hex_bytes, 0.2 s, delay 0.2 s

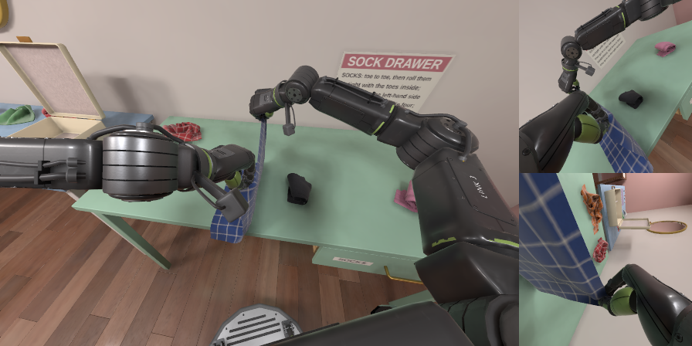R 14 297 575, 9 73 68, -99 0 14, 0, tips 14 42 125, 22 49 125, 7 49 126, -12 47 121, -27 49 109. L -32 292 250, 12 97 19, -54 23 -81, 0, tips 13 -50 120, 17 -57 126, 4 -55 125, -12 -49 122, -27 -51 109. Base. Head -12 45. Camera 729, 0 71 70, 100 0 0

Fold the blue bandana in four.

8707378828078487FAFFF8008008008008008008008008008008008008008008008B97D48B7800800800FFF800800800800800800800800800800800800800800800800800800800800
